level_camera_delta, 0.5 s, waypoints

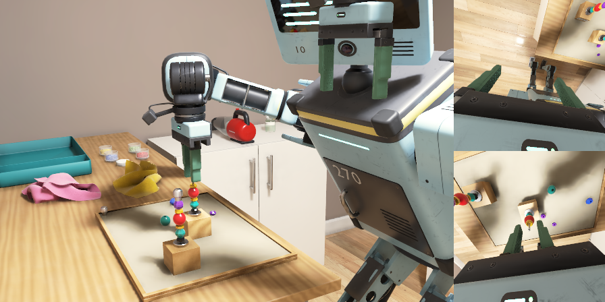R -85 294 948, 0 100 0, -44 0 90, 31. L 189 83 698, 0 100 0, -43 0 90, 110. Base. Camera 445, -1 25 97, 100 3 0

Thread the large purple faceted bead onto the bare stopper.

R506508533492437509504 L500500500 B500500500
